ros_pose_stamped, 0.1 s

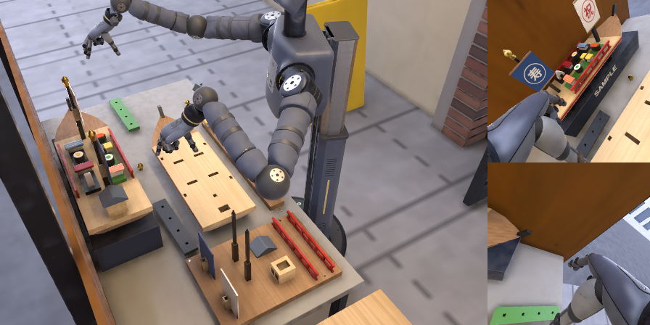R 742 -319 317, 0 0 -100, 100 0 0, 96, tips 15 -12 123, 24 105 125, 6 106 125, -10 40 67, -21 39 60. L 467 261 271, 0 0 -100, -100 0 0, 72, tips 15 12 123, 15 -105 124, 7 -44 74, -10 -40 66, -21 -39 59. Base. Camera 379 1372 1205, -8 -74 -67, -99 12 -1
right_pose: {position: {x: 0.7420, y: -0.3186, z: 0.3168}, orientation: {x: -0.707, y: -0.707, z: -0.001, w: 0.000}}
right_gripper: {position: 0.0960}
right_thumb: {thumb_x: 0.0147, thumb_y: -0.0119, thumb_z: 0.1231}
right_index: {index_x: 0.0238, index_y: 0.1046, index_z: 0.1247}
right_middle: {middle_x: 0.0060, middle_y: 0.1059, middle_z: 0.1254}
right_ring: {ring_x: -0.0096, ring_y: 0.0403, ring_z: 0.0668}
right_little: {little_x: -0.0209, little_y: 0.0386, little_z: 0.0598}
left_pose: {position: {x: 0.4666, y: 0.2610, z: 0.2713}, orientation: {x: 0.707, y: -0.707, z: 0.000, w: 0.000}}
left_gripper: {position: 0.0720}
left_thumb: {thumb_x: 0.0151, thumb_y: 0.0123, thumb_z: 0.1230}
left_index: {index_x: 0.0152, index_y: -0.1054, index_z: 0.1237}
left_middle: {middle_x: 0.0065, middle_y: -0.0441, middle_z: 0.0740}
left_ring: {ring_x: -0.0099, ring_y: -0.0396, ring_z: 0.0661}
left_little: {little_x: -0.0213, little_y: -0.0390, little_z: 0.0594}
base: {forward: 0.0000, left: 0.0000, turn_left: 0.000}

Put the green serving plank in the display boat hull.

right_pose: {position: {x: 0.7417, y: -0.3178, z: 0.3168}, orientation: {x: -0.708, y: -0.707, z: 0.000, w: 0.000}}
right_thumb: {thumb_x: 0.0148, thumb_y: -0.0117, thumb_z: 0.1231}
right_index: {index_x: 0.0236, index_y: 0.1056, index_z: 0.1244}
right_middle: {middle_x: 0.0061, middle_y: 0.1055, middle_z: 0.1251}
right_ring: {ring_x: -0.0097, ring_y: 0.0404, ring_z: 0.0665}
right_little: {little_x: -0.0210, little_y: 0.0385, little_z: 0.0601}
left_pose: {position: {x: 0.4660, y: 0.2612, z: 0.2714}, orientation: {x: 0.707, y: -0.707, z: 0.000, w: 0.000}}
left_gripper: {position: 0.0717}
left_thumb: {thumb_x: 0.0151, thumb_y: 0.0120, thumb_z: 0.1231}
left_index: {index_x: 0.0155, index_y: -0.1056, index_z: 0.1242}
left_middle: {middle_x: 0.0066, middle_y: -0.0441, middle_z: 0.0739}
left_ring: {ring_x: -0.0099, ring_y: -0.0397, ring_z: 0.0658}
left_little: {little_x: -0.0212, little_y: -0.0392, little_z: 0.0596}
base: {forward: 0.0119, left: 0.0005, turn_left: 0.094}
